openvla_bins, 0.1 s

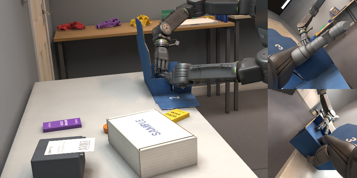R 122 -65 1704, -14 97 22, 9 23 -97, 25, tips 13 27 103, 18 64 105, 4 65 104, -10 69 102, -23 75 92. L 161 5 1532, -1 70 71, 21 70 -69, 40, tips 102 -1 21, 18 -52 105, 3 -56 106, -15 -122 82, -34 -103 72. Base. Camera 1270, -7 -95 -29

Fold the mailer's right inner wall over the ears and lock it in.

127 128 129 128 128 128 20 128 129 128 128 126 128 128 128 128 128 128 128 128 128 128 128 128 128 128 128 128 123 128 128 128 128 128 128 128 128 128 128 128 128 128 128 128 128 128 128
